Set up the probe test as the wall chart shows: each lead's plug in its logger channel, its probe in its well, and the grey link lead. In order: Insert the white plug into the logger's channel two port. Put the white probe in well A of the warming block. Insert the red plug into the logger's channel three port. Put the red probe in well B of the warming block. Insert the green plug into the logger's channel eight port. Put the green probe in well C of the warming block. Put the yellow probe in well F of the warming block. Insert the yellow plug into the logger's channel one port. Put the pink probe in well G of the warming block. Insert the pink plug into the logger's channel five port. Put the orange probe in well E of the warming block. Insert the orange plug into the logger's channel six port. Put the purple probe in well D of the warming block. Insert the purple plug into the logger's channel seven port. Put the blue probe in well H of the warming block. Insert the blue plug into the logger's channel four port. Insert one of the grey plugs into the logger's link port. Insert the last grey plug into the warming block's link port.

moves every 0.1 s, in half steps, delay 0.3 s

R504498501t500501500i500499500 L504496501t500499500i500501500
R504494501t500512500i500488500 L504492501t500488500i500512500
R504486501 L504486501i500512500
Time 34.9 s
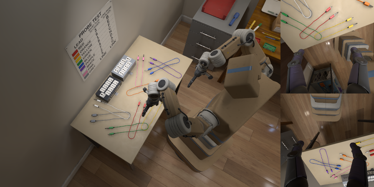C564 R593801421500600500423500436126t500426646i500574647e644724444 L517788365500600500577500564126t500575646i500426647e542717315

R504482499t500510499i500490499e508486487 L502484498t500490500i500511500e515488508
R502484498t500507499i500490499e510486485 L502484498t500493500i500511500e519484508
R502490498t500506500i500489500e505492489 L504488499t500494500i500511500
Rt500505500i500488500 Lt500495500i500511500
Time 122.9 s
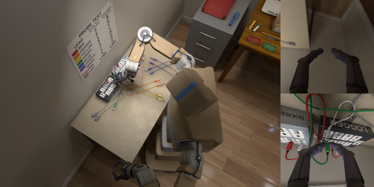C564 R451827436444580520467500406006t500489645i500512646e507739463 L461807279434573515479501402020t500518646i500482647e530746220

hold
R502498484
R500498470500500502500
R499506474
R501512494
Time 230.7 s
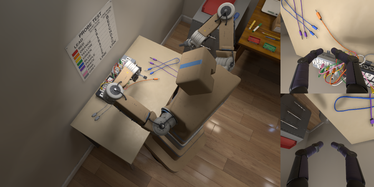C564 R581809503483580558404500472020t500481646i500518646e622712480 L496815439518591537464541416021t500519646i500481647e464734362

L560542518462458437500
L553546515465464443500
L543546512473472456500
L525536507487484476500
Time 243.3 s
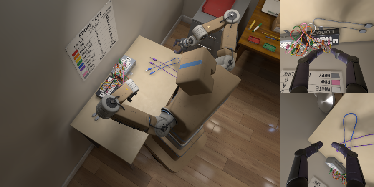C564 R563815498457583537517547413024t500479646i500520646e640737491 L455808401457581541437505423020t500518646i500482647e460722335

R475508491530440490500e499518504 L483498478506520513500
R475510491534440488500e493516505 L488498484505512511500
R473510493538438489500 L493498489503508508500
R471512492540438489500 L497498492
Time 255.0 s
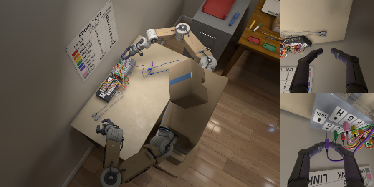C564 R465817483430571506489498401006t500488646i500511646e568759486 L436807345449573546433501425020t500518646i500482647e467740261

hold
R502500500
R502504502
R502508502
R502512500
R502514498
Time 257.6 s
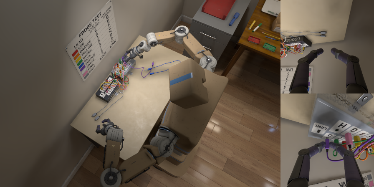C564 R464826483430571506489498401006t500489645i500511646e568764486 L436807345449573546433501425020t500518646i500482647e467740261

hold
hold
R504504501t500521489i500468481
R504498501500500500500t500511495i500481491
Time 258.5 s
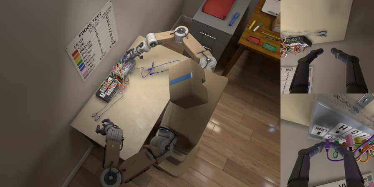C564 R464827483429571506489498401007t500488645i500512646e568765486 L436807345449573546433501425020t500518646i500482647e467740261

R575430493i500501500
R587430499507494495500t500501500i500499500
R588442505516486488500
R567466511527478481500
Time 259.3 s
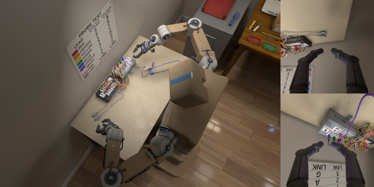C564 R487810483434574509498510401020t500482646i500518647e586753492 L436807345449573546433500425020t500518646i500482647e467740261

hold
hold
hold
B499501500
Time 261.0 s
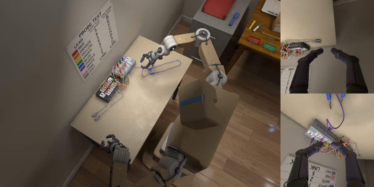C564 R500810461441580512513523404020t500482646i500518647e594750467 L445807321449573546433500425020t500518646i500482647e475740237

hold
hold
hold
hold
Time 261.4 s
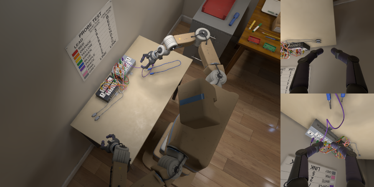C564 R501810460440579512513524404020t500482646i500518647e594750467 L445807320449573546433501425020t500518646i500482647e476740236

R508498501509492495500t500498500i500502500
R515502506518482488500
R525506511531470478500
R532508514544460469500
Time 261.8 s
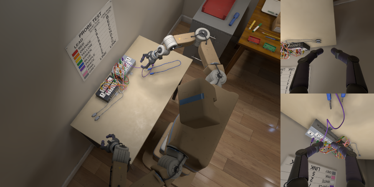C564 R500810461441580512513523404020t500482646i500518647e594750467 L445807321449573546433500425020t500518646i500482647e476740236

R536512515549454466500
R536514517549452466500
R534516516549450464500e466468484
R532518516549452462500e460462479
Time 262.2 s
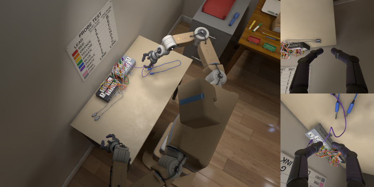C564 R505812463450585518536539416023t500480646i500520647e591747466 L445807321449573546433500425020t500518646i500482647e476740237

R532520516549450462500e457460474
R532522516547452462500e457476476
R532524516547452460500e453490476
R530530514548452458500e449500475
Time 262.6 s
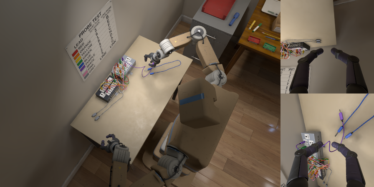C564 R512816467464587533573549452023t500480646i500520647e585741463 L445807321449573546433500425020t500518646i500482647e476740237

R528532514545454459500e440496466
R527532513543458459500e438502464
R525534511537464464500
R521536509530472474500
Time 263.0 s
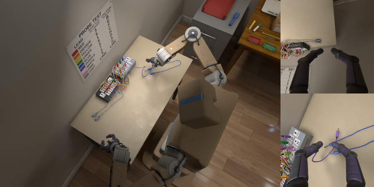C564 R519822471474582551595532498023t500480646i500520647e576738458 L445807321449573546433500425020t500518646i500482647e476740237

R515530506516484486500
R510524503507496495500
R506512503
hold
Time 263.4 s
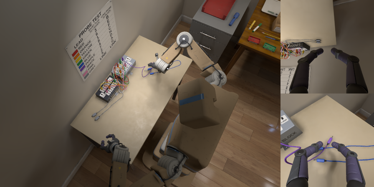C564 R524830474478571566595501531023t500480646i500520647e565742452 L445807321449573546433501425020t500518646i500482647e476740237

hold
R502498498
R502500500
R499510506500510500500
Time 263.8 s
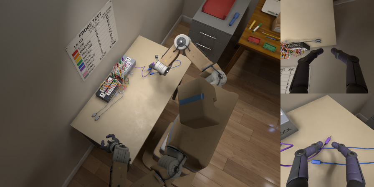C564 R525833475478571567595500531023t500480646i500520647e564743452 L445807321449573546433501425020t500518646i500482647e476740236

R494522515500524500500
R489530527500536500500
R488536531500542500500
R493534521500530502500
R499530510500516502500
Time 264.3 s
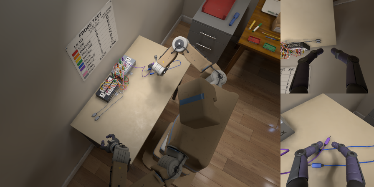C564 R524836477486571569598500520023t500480646i500520647e561746450 L445807321449573546433501425020t500518646i500482647e476740236

R501522504
R502512500
hold
R504500501
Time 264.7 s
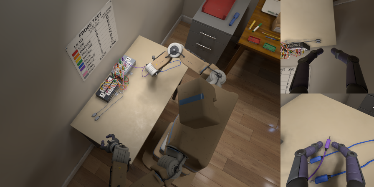C564 R522844481500571570600500501023t500480646i500520647e555754446 L445807321449573546433501425020t500518646i500482647e476740236

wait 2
Rt500504500i500495500
hold
Rt500505500i500495500
Rt500505500i500494500
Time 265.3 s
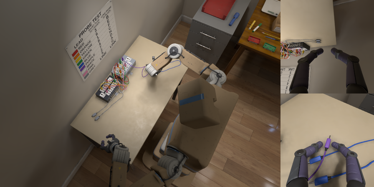C564 R522845481499571571600500501023t500480646i500520647e555756446 L445807321449573546433501425020t500518646i500482647e476740236

Rt500505500
Rt500505500i500494500
R502502500t500504498i500493497
R502502500t500513494i500479490
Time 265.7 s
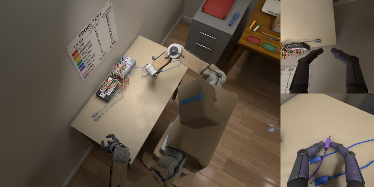C564 R522845481499571571600500501012t500486646i500514647e555756446 L445807321449573546433501425020t500518646i500482647e476740237

Rt500521489i500467481
Rt500523487i500465478
Rt500523487
hold
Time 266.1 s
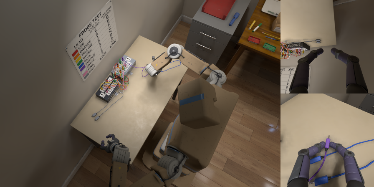C564 R522845481499571571600500501007t500488645i500512646e555756445 L445807321449573546433501425020t500518646i500482647e476740237

Rt500522488
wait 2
R502480498
R499458492500500502500
R491434473494502513500t500520490i500468482e510444503
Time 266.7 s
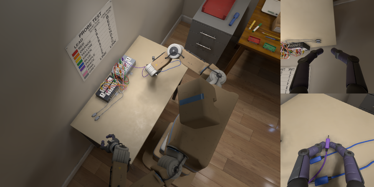C564 R522845481499571571600500501005t500489645i500511646e555756445 L445807321449573546433501425020t500518646i500482647e476740237

R482422449488504529500t500514494i500476488e514426502
R472422432482510550500t500510496i500482492e526418505
R466432421474514565500t500513494i500478489e531426506
R456440418467520570500t500516492i500474486e533446510
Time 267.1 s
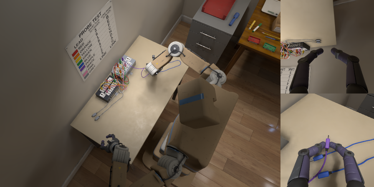C564 R521838478497572570600504501006t500489645i500511646e556750446 L444807321449573546433501425020t500518646i500482647e476740236

R448448419461526570500t500519491i500471484e527470511
R435454421457532569500t500521489i500468481e513486506
R427458426455536567500t500523487i500465478
R420464433454538561500t500522488
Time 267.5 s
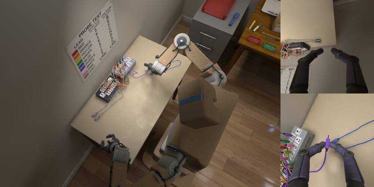C564 R513823462471575559589544488006t500489645i500511646e562735447 L445807320449573546433501425020t500518646i500482647e476740236

R413468439452542558500
R404472443451546554500
R400476449452548548500
R397480457452550544500
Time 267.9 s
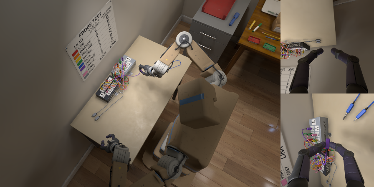C564 R496815447448572546553569451005t500489645i500511646e562733447 L445807321449573546433501425020t500518646i500482647e476740237

R402486463453548538500
R409490468456546531500
R420496476463542523500
R432500481467538520500
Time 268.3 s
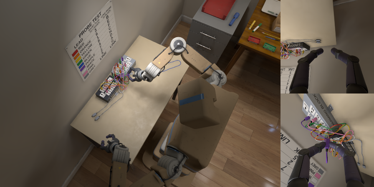C564 R475810436439567542505556418005t500489645i500511646e553739439 L444807321449573546433501425020t500518646i500482647e476740237

R440506484470536516500
R451510490474532513500
R459516491479528509500
R472534494485518506500
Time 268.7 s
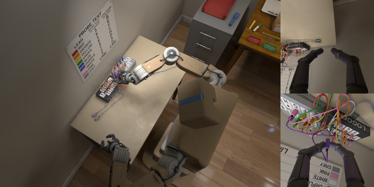C564 R456809431440568542468528409005t500489645i500511646e543746427 L444807321449573546433501425020t500518646i500482647e476740237

R486552496
R498554500
R502542500502500502500
R504530501500500502500t500520489i500468481
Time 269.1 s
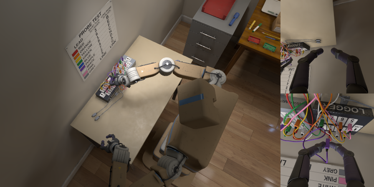C564 R447814428444571543449511415005t500489645i500511646e538753414 L444807320449573546433501425020t500518646i500482647e476740237

R506516501t500514493i500476488
R506508501t500509496i500483492
hold
hold
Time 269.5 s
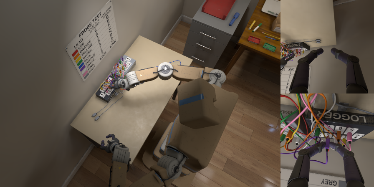C564 R446824428444571543448510415005t500489645i500511646e537759411 L445807321449573546433501425020t500518646i500482647e476740237

hold
hold
hold
R508496503
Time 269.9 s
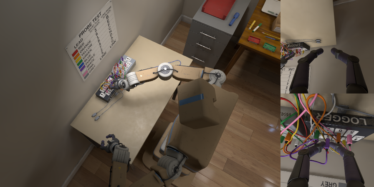C564 R446825428444571542449510415007t500488645i500512646e537760412 L444807321449573546433501425020t500518646i500482647e476740237

R510496503
hold
hold
hold
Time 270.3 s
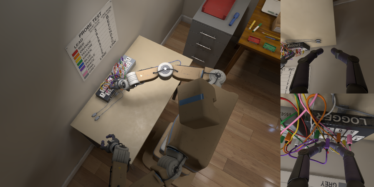C564 R446825428444571542449510415007t500488645i500512646e537760412 L444807321449573546433501425020t500518646i500482647e476740237

hold
R502500502496500499500
R498504504492500497500
R500504502
R504504501
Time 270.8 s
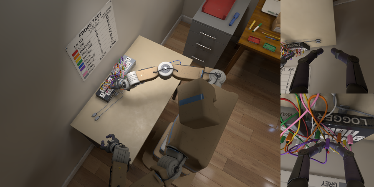C564 R446825429444571542449510415007t500488645i500512646e537760413 L444807321449573546433501425020t500518646i500482647e476740237

R506504501
R506506503
R506508501
R506510499
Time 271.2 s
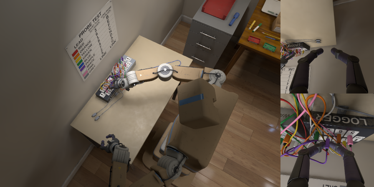C564 R445827429445573540449508415007t500488645i500512646e537761411 L444807321449573546433501425020t500518646i500482647e476740237

R506506499
Rt500513494i500480490
R504502501t500516493i500477488
R504502501t500518491i500473485
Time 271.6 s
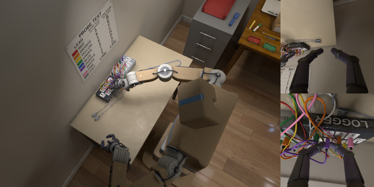C564 R446829429445573540449508415006t500488645i500511646e537762410 L445807321449573546433501425020t500518646i500482647e476740237

Rt500520490i500470483
Rt500524487i500466479
R504502501
Re502518500
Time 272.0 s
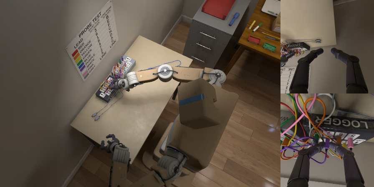C564 R446829429445573540449508414006t500488645i500510646e537763410 L445807321449573546433501425020t500518646i500482647e476740237

Re505524511
Re506526515
Re508530515
Re510534517
Re510536513
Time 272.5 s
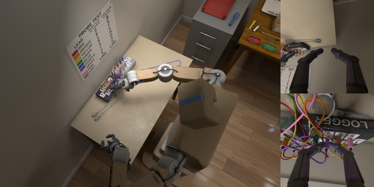C564 R445829429445573540449508414005t500488645i500510646e537765412 L445807321449573546433501425020t500518646i500482647e476740237

Re511538509
Re511542505
Re512540503
R504504502500500498500
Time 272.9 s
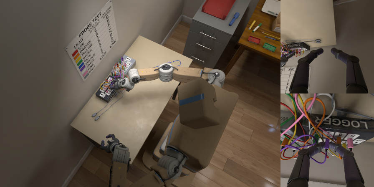C564 R446829429445573540449508414005t500488645i500510646e540771417 L445807321449573546433501425020t500518646i500482647e476740237

R502508502501500492500
R502514502
R502518502
R504518502
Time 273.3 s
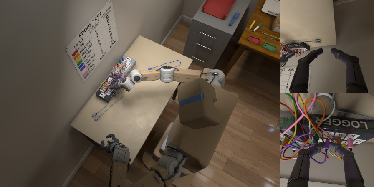C564 R446829429446574540449509414005t500488645i500510646e541777417 L445807321449573546433501425020t500518646i500482647e476740237

R503520504
R503520504
hold
hold
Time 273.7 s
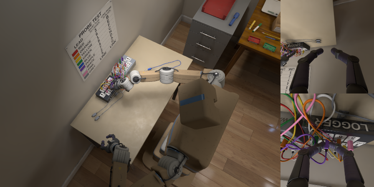C564 R445831429447575540449510414005t500488645i500510645e541777415 L445807320449573546433501425020t500518646i500482647e476740237

Re499510490
Re505524491
Re509536493
Re513550490
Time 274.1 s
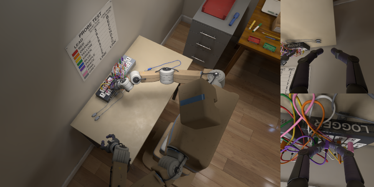C564 R445832429447575540449510414005t500488645i500510645e541777415 L445807321449573546433501425020t500518646i500482647e476740237

R504512502e510542483
R504510502t500523488i500468480e506528481
R506502503t500516493i500478488e505520489
R506496501502500500500t500503498i500495497
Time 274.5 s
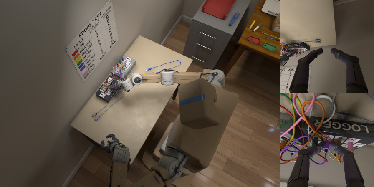C564 R445832429447575539450510414005t500488645i500510645e543783415 L445807321449573546433501425020t500518646i500482647e476740237

R506496501t500494501i500507501
R508494499t500493501i500508501
R517484494t500494501i500509501
R530470486t500495501i500508501
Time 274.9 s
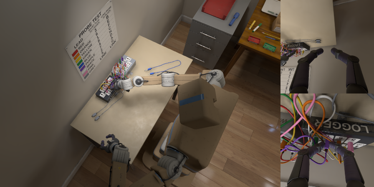C564 R445832429447575540450510414007t500487645i500511645e544788414 L444807321449573546433501425020t500518646i500482647e476740237

R551454478t500499501i500504501
R571440477t500501500i500500501
R583440484i500498500
R592444493
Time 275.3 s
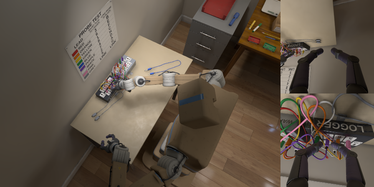C564 R450828426447575540450510414023t500480646i500520646e547791416 L444807321449573546433501425020t500518646i500482647e476740237

R594454508
R591464516
R574476518
R549486514
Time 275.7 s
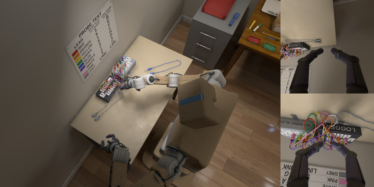C564 R469815424446574540450510414021t500481646i500519647e557804418 L445807321449573546433501425020t500518646i500482647e476740237

R525492509
R510496503
hold
hold
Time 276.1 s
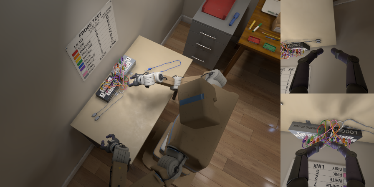C564 R480812426446574540450510414021t500481646i500518647e562810417 L445807321449573546433501425020t500518646i500482647e476740237

hold
hold
R500498500
hold
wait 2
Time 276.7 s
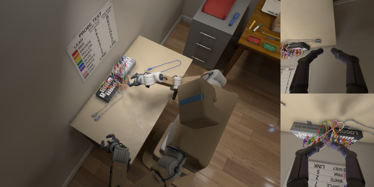C564 R480812426447575540450510414021t500481646i500518647e562810417 L445807321449573546433501425020t500518646i500482647e476740237

R502498502500500502500
R497496506499502504500
R493494511497506510500
R486492518496510518500
R481490526495512524500
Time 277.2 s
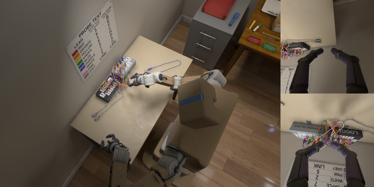C564 R480812427446574540449510414021t500481646i500518647e562810417 L445807321449573546433501425020t500518646i500482647e476740237

R474488533492512529500
R471486537488512533500
R471486539483512536500e516484548
R473488541479512540500e519478555
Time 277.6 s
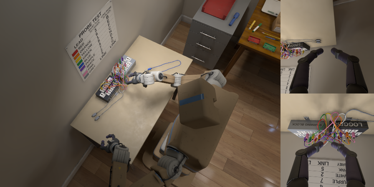C564 R476810431440568542442500418020t500481646i500518647e563808422 L445807321449573546433501425020t500518646i500482647e476740237

R476492543471510539500e526474564
R482498544463508538500e532472565
R492504543456506533500e538466565
R504512547448506528500e544462568
